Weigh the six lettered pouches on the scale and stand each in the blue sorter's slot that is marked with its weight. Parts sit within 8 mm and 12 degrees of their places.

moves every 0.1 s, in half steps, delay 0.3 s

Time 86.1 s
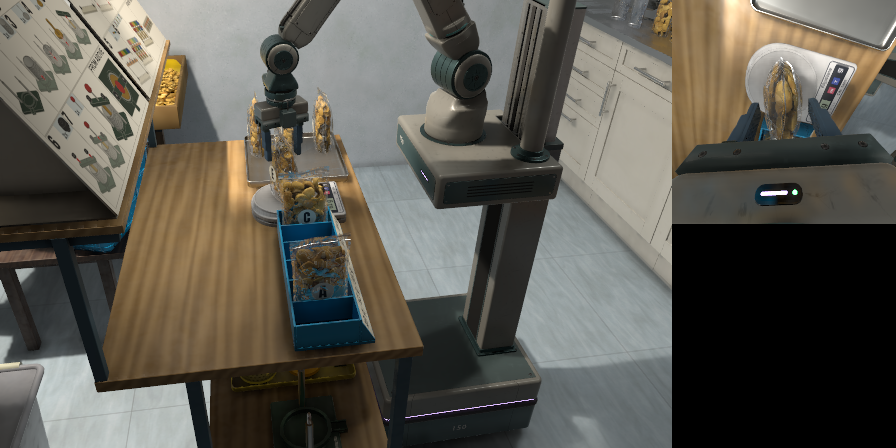C534 R473656550500600500587500549063e532534571

hold
R502498500
R500482500
R502460498500496500500
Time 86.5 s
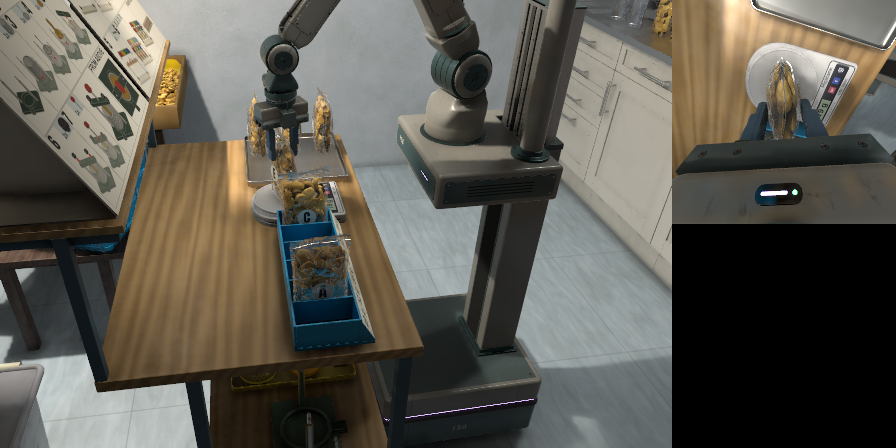C534 R473656550500600500587500549040e532534570

R505438491502486500500
R508426481502476500497
R509424473500468500497
R510428471500464500500
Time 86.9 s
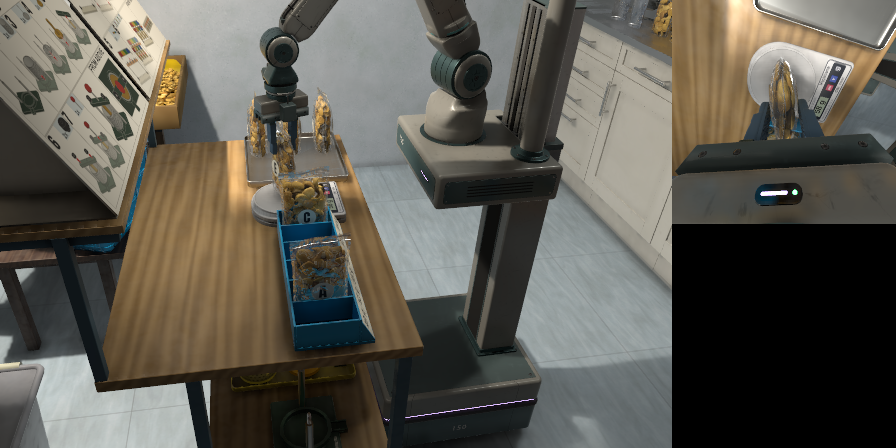C534 R473651550500600500586500551035e534533571

R510430471500462498500
R510430467500460498500
R512434467500460500500
R514440463500460500500
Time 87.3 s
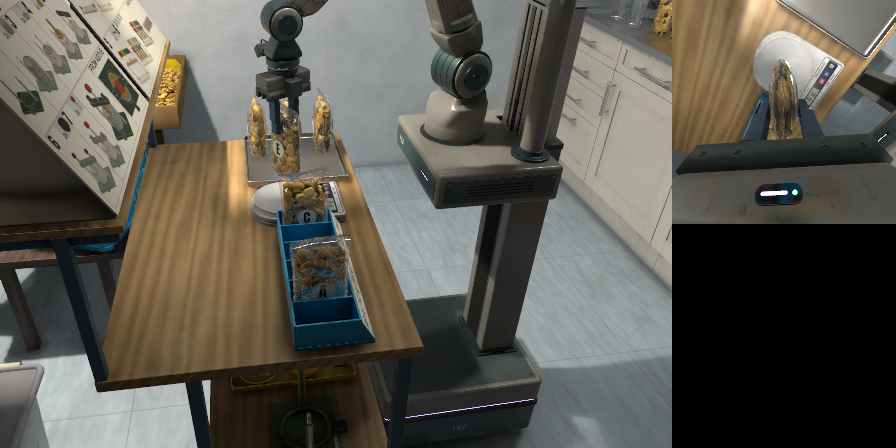C534 R475636544500600500572500570035e542529574

R515450457500462500500
R516462450500462500500
R519476442500462500500
R522486436500462500500
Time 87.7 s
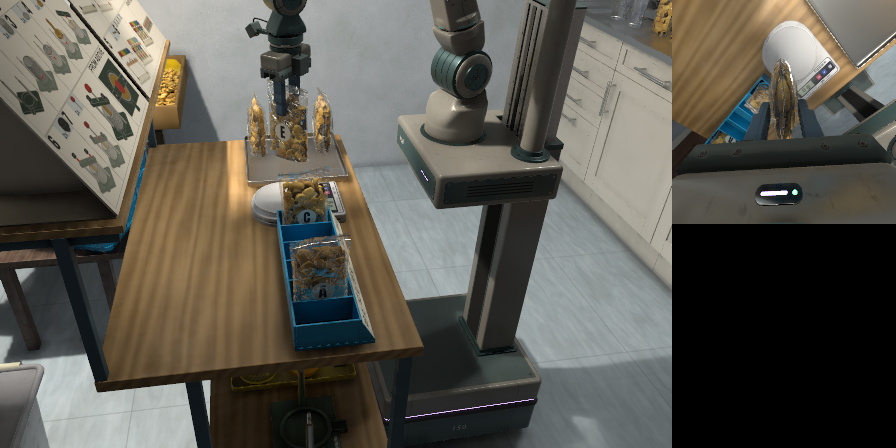C534 R478623537500600500549500587035e548527576

R522496430500460500500
R523498426500460500500
R525500426500462500500
R525506428500462500500
